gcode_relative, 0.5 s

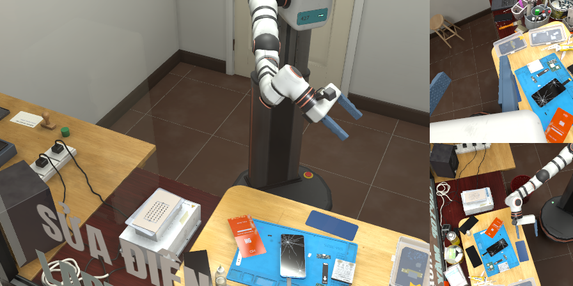R 702 -182 1204, 62 55 -56, 66 -75 0, 96. Camera 1647 -822 2098, -73 22 -64, 30 95 -2

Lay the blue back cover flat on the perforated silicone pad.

G91 G1 X0.2 Y0.2 Z-43.1
